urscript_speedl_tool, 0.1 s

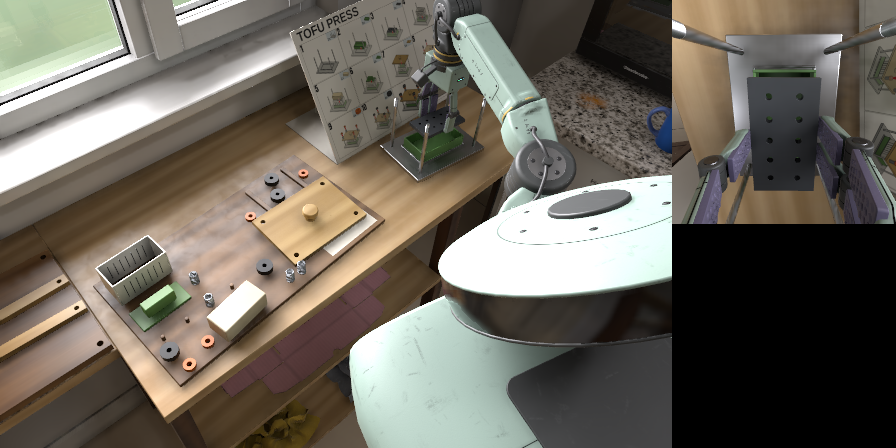R 231 766 969, 1 100 0, -55 0 84, 60. Base. Camera 864, 0 76 65, 100 -1 0

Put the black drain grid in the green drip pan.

speedl(in_tool([-0.004, 0.000, 0.052, 0.00, 0.00, 0.00]), a=5)
rq_move(141)
set_base([0.000, 0.000, 0.00])
